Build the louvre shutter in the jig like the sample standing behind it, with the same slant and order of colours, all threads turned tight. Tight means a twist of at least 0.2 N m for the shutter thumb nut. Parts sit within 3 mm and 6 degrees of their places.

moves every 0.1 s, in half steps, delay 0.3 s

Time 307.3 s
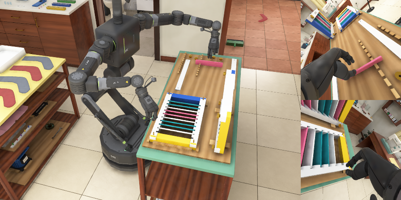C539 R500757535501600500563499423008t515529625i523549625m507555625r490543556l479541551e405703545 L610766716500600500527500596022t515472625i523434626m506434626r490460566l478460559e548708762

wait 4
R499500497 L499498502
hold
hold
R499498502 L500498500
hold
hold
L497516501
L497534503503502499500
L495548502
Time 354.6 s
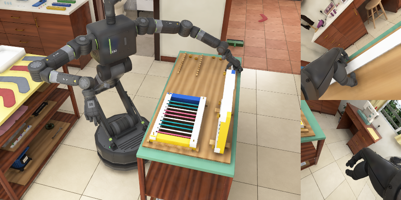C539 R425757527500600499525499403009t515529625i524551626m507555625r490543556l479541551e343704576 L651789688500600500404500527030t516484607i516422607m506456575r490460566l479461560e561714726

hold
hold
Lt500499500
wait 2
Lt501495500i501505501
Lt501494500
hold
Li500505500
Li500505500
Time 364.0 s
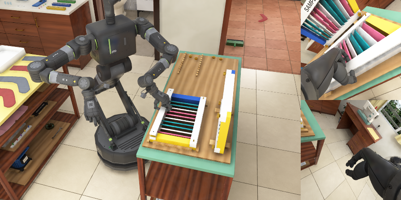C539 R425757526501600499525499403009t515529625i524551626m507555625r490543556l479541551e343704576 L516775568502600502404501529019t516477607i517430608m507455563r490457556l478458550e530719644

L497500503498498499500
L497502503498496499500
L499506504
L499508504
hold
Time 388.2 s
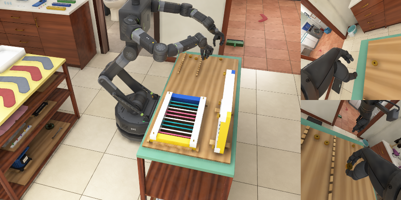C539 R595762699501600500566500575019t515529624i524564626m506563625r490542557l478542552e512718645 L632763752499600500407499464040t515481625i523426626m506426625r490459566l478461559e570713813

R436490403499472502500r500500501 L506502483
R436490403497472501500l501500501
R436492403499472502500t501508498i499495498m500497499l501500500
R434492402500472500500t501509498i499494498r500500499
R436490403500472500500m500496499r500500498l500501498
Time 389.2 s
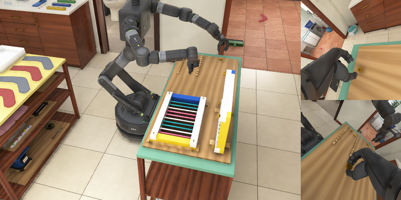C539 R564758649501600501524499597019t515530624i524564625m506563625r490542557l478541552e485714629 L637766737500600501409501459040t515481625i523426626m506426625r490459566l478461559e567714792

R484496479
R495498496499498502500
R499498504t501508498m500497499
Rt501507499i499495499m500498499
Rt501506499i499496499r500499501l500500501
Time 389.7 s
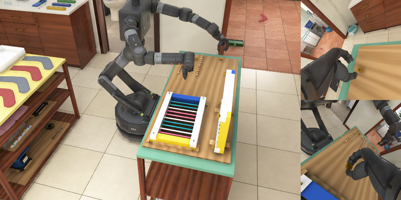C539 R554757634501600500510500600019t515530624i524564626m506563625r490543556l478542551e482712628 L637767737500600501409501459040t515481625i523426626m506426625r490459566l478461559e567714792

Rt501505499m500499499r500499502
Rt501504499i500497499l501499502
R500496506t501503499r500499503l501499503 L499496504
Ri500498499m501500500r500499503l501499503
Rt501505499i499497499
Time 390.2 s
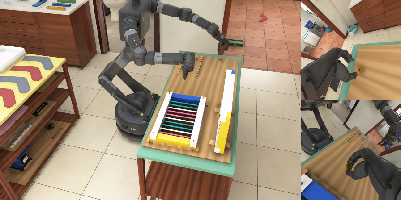C539 R554757635500600500509500600020t515529625i523564626m506563625r490542557l478542552e482712628 L637767737500600501409500459040t515481625i523426626m506426625r490459566l478461559e567714792

Rt501507499i499496499m500498500
Rt501509498i499495499m499497499r500501498l500500499
Rm499496499l500500498
Rt501507498m500497499r500501497 L499508504
Rt501506498m500498499l500501498 L499524504
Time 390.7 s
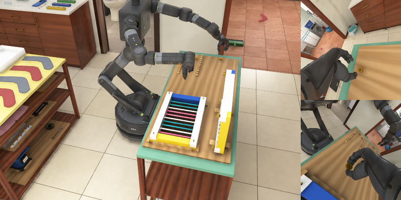C539 R554757635500600500510500600020t515529625i524564626m507564625r490541561l479540555e482712628 L637766738500600501409500459040t515481625i523426626m506426625r490459566l478461559e567714792

Rt501505499i499496499l500501499 L499546504
Rr500500501 L499560504e490524486
Rt501506499l501500501 L498562506498498499500e490526486
Rt501507498 L498554506e490524486
Rr500500499 L499542504e491522484
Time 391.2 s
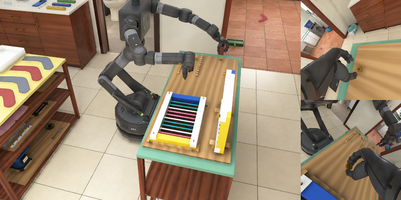C539 R554757635500600500510500600019t515529624i524564626m506563625r490542558l478541552e482712628 L637771738500600500409500459040t515481625i523426626m506426625r490459566l478461559e567716792

L499532502e491514484
Ri500495498 L499520502
Rt501508498m500497499l500500499
Rt501509498i499494498r499501499
Rt501510498m500496499r499501498l500500498
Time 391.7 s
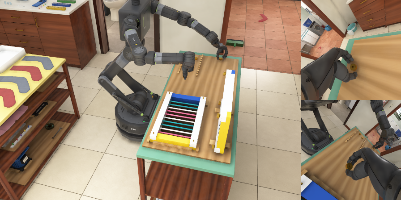C539 R554757635500600500509500600019t515529624i523564626m506563625r490542558l479541553e482712628 L638784738500600500409500458040t515481625i523426626m506426625r490459566l478461559e565721789

Rt501511497i499493498
Rl500501499
hold
Rt501510498i499494499
Rt501509498
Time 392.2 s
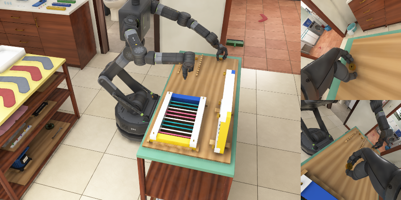C539 R554757635500600500509500600019t515530624i524564625m506563625r490543557l478541552e482712628 L638785738500600500409500459040t515481625i523426626m506426625r490459566l478461559e564722788

hold
Rt501508498i499495498m500497499
Rt501506498m500498499l500499500 Lt500496500i500504500m500503500
Rt501504499i499496499m500499499r500499502l501499501 Lt500490500i500509500m500509500
Ri499497499l501499502 Lt500497500i500501500m500501500
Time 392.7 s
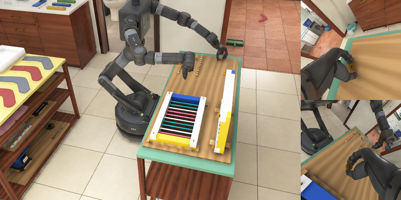C539 R554757635500600500510500600019t515530624i524564626m506563625r490543556l478542551e482712628 L638785738500600500409500459040t515481625i523426626m506426625r490459566l478461559e564722788

Rt501508498i499495499m500498499 Lt501489498i500505499m500505499r500500499l500500499
Rt501510498m500497499l501500500 Lt500498500i500504500m500502500r500500501l501500500
Rt502511497i499494498m500496499r500501499l500501499 Lt500496500m500504500
Rr500501498 Lt499498500i500504500m500504500
Rl500501499 Lt500495499i500503499m500502499
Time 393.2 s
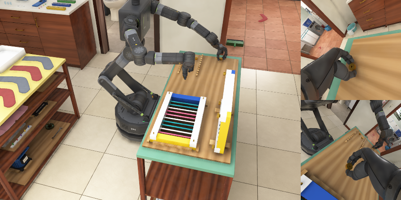C539 R554757635500600500509500600020t515529624i524564625m506564625r490542558l478541553e482712628 L638785738500600500409500459028t515474624i523431625m506431625r490459565l478461559e564722788

Rt501509498l500500499 Lt502484494i499508497m500507497r500500497l500500498
Lt503474490i498512496m500511495
R498498506500498500500 L499494504t502478492i498511496m500510496l500500497
R497498514500492500500 L497476503t502480493r500500497
R498498527500484500500 L499456504l501499498
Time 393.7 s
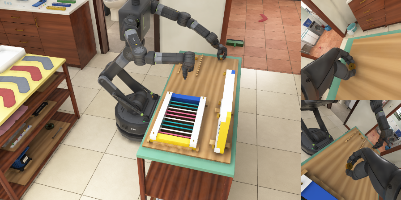C539 R554757635500600500509500600019t515530624i524564625m506563625r490543557l478542551e482712628 L638785738500600500409500459019t515470624i524436625m506435624r490459566l479461559e564722788

R498500544500474500500 L499444504t502481494i499510497r500500497l501499498
R498500557500466500500 L499438504t502482494m500508497r500500497l500499498
R498500561500462500500t501509498i499495499m500497499 L495436502t501483494i499509497l500500498
R497500563500462500500 L488436508500498500500t501484495i498509498r500500497l500500498
R497500563500462500500 L464442527500490500500i498508498m499507498l500499498
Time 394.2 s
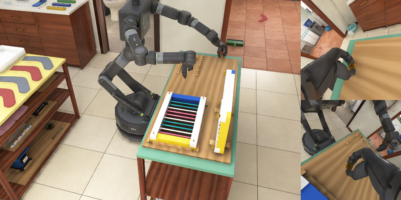C539 R554758640500600500499500600019t515530624i524563625m506563625r490543556l478542551e484713629 L638779738501600500409500458017t515469623i523437625m506435624r490460561l479460555e566719791

R497502565500460500500t501508498 L437450547499482502500t501485496r499499498e517484568
R497500565500460500500 L416460562499476502500t501486496l500499499e514492580
R497500565500460500500t501507498m500498499e535502515 L407470570501474503500t501487496l500499499e509500578
R497502565500460500500i499495499l501500501 L402478572502472501500i499507498m500506498r500499499e504504574
R497500563500460500500r500500501 L400482571502470501500t501488497e502488569
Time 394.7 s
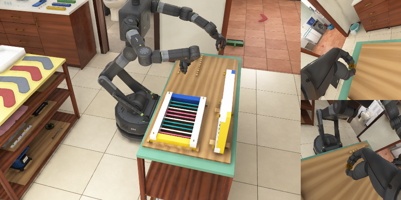C539 R554759655500600500467500594019t515530624i524564626m506563625r490543556l478542551e490715632 L631765742501600500412500453017t515469624i523436625m506435625r490459558l479459552e569714801

R497500563500462500500e537496520 L400488571499470502500t501489497i499506498m501505498r500499499e501468565
R499500564500462500500t501508498m500497499e540488519 L402492572501470503500r500499499e499456559
R497502563500462500500e541482522 L401498574501472503500t501489497e500454556
R497500563500462500500r500500499e543482523 L402502572501472503500t501490497e496452550
R498500561500462500500e542480524 L405504569501472503500e494450543
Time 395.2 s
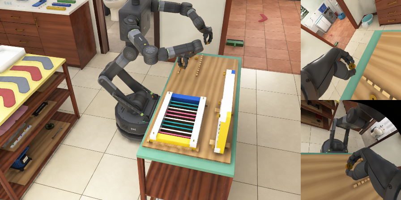C539 R554759670500600500437500577019t515530624i524564626m506564625r490543557l478542552e499715636 L608759759501600500425501434018t515469624i523436625m506435625r490458556l478458551e570711820

R498500555501466498500e539478526 L414506564501474503500t501489497e496450533
R497500542501474498500e529482520 L432506549501478503500e497458525
R498500527500484500500e520486514 L453504534501484503500t501488496e497468514
R499500513500492500500 L475502516e499484504
R499498504 Le500492500
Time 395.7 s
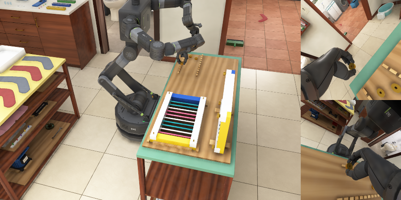C539 R554760685500600500415500553019t515530624i524564626m506563625r490543557l478542552e509711642 L585760776501600500442501418018t515469624i523437625m507435625r490457556l478458551e570700832

Lt501487496
Lt501486496i499507498m499507497
hold
Li499508498
Lt501486496
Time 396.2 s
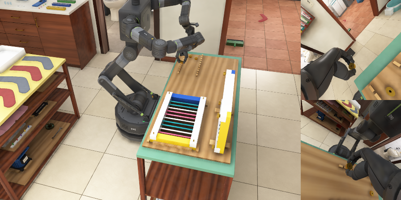C539 R554761689500600500411500546019t515530624i524564626m506563625r490543557l478542552e512709643 L579760780500600501448501415018t515469624i523436625m507435625r490457556l478458551e569695833

hold
hold
hold
B500497500
B500491500
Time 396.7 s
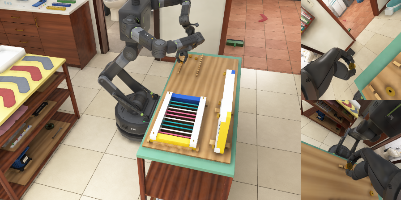C539 R554760689500600500411500546019t515530624i524564626m506563625r490543557l478542552e512709643 L579760780500600501448501415018t515469624i524437625m506436624r490457556l478458551e569695833

Lt501487496i499507498m500506498 B500485500
B500479500
B500473500
L497498497 B500468500
B500464500
B499459499
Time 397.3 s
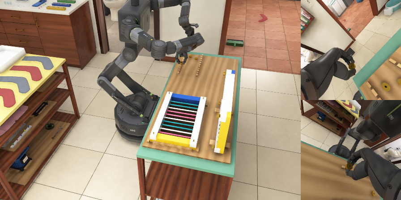C539 R552760684500600500411500546019t515530624i524564626m506563625r490543557l478542552e510709638 L578761775500600500448500415018t515469624i524437625m506436624r490457556l478458551e568695828

B499453499
B500449500
B500446500
B500442500
B500439499
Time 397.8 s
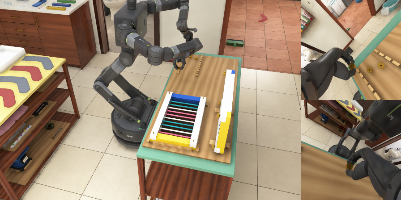C539 R546760664500600500411500546019t515530624i524564626m506563625r490543557l478542552e504709618 L572761755500600500448500415018t515469624i524437625m506435624r490457556l478458551e562695808

B500437499
Lt500488497i499506498m500505498 B499434499
B499433500
B499431500
B500430500
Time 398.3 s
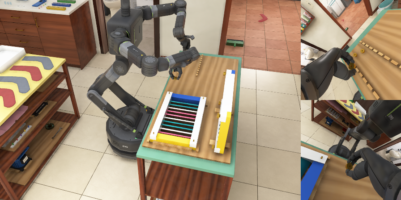C539 R538760633500600500412500547019t515530624i524564626m506563625r490543557l478542552e496709588 L564761725500600501448500415018t515469624i524437625m506435624r490457556l478458551e554695777

B500431499
B500430499
B499432499
R497498501 B499433500
B500435500
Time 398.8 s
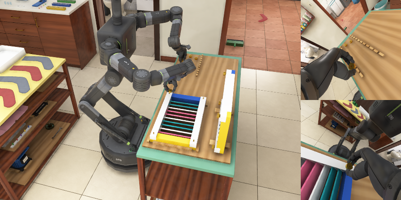C539 R528760597500600500412500547019t515530624i524564626m506563625r490543557l478542552e486709552 L553761689500600501448501415018t515469624i524437625m506435624r490457556l478458551e544695742

Lt501488496 B500437500
B500440499
B499444499
B500447500
L499498504498500499500t501487496i499507498m500506498 B500451500
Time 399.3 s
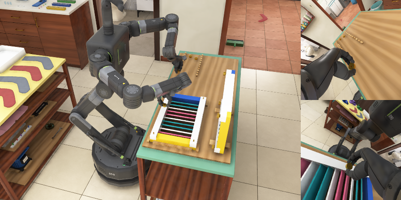C539 R518760563500600500412500547019t515530624i524564626m506563625r490543557l478542552e475709518 L543761654500600501447501415018t515469624i524437625m506435624r490457556l478458551e534695708

B500455500
Lt502486496 B499460499
B500465500
B500471500
B500476500
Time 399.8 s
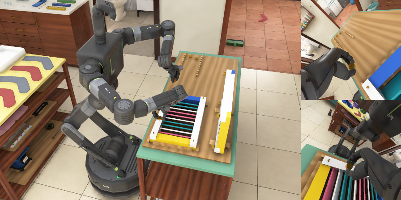C539 R510761536500600500412500547019t515530624i524564626m506563625r490543557l478542552e468709491 L536761627500600500447500415018t515469624i524437625m506435625r490457556l478458551e526695681

B500482500
B500488500
B500494500
Lt501487497
hold
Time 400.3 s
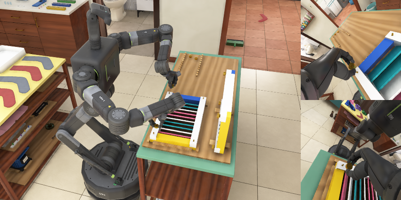C539 R506761522500600500412500547019t515530624i524564626m506563625r490543557l478542552e464709477 L532761613500600500447500415018t515469624i524437625m506435625r490457556l478458551e522695667

hold
hold
Lt501489496i499506498m501505498
Lt501490497
Lt501491497i499505498m500504498
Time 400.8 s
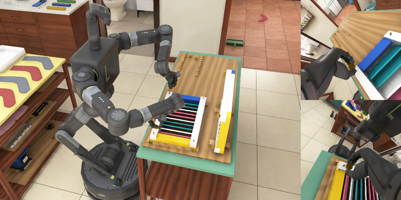C539 R505760521500600500412500547019t515530624i524564626m506563625r490543557l478542552e463709475 L531761612500600500447500415018t515469624i524437625m506435625r490457556l478458551e522695665

Lt501490497
Lt501488496i499506498m500505498
Lt501485495i499507498m500506498
Lt501484495i498509498m500508498
R492506503 L492506503t501483495
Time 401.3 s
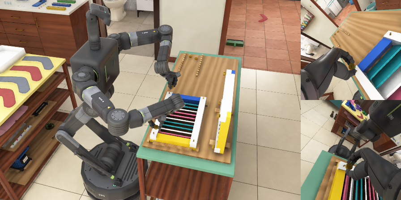C539 R505761521500600500412500547019t515530624i524564626m506563625r490543557l478542552e463709475 L531761612500600500447500415018t515469624i524437625m506435624r490457556l478458551e522695665

R481522510t500507498i499494498m500498499 L480522507m500509497e501494498
R476536512 L475536510t502484495m500508497e501488492
R481540510500498500500 L480538507t501486496i499508498m500507497e502484488
R490530505t501509498 L490528505t501487496e502488488
Rt502510497i499494498m500497499l500500499 Lt501488497i499507498m500506498
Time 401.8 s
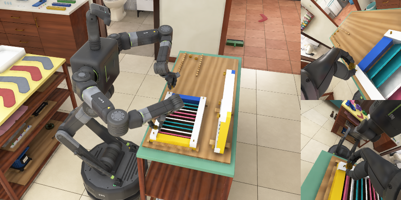C539 R504762521500600500412500547019t515530624i524564626m506564625r490543557l478542552e462710475 L530763612500600500447500415017t515469624i523436625m506435625r490457556l478458551e522695665

Rt502511497m500496499 Lt501489497
Ri499493498 L497498501i499506498m500505498
R497498501 Lt501490497i499505498
hold
Lm500504498
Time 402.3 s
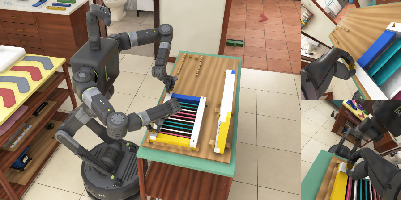C539 R502769522500600500411500546019t514530624i524563625m506564625r490543557l478542551e461713475 L528769613500600500447500415018t515469624i524437625m507435625r490457556l478458551e522693663

Rr500501499 Lt501489497m499505498
Lt501487496i499506498
Lt501486496i499507498m500506498
Lt501485496m500507498
Li499508498
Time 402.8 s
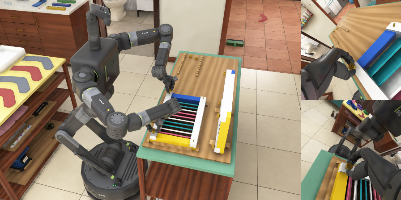C539 R502769522500600500411500546018t514530624i524563625m506563625r490543556l478542551e461713475 L528769613500600500447500415018t515470624i523437625m506435624r490457556l478458551e522693663

hold
Rt503510498 Lt501487496m500507497
R499500504 L499500502t501488496i499507498m500506497
R499504504 L499504502t501489497m500506498
R499506504 L499508502t501489497i499506498m500505498
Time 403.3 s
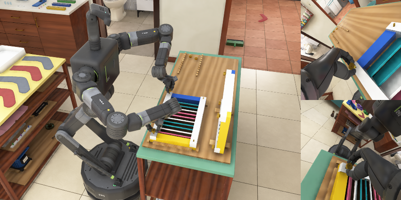C539 R502769522500600500411500546018t514530624i524563625m506563625r490543556l478542551e461713475 L527769613500600500447500415018t515469624i524437625m506435625r490457556l478458551e522693663

R499508502t501509498m500497499 L499508502
R499510502i499494498m500498499 L499510502
R497512501t501508498 L497510501
R497508501 L498508499
Ri499495499r500499500
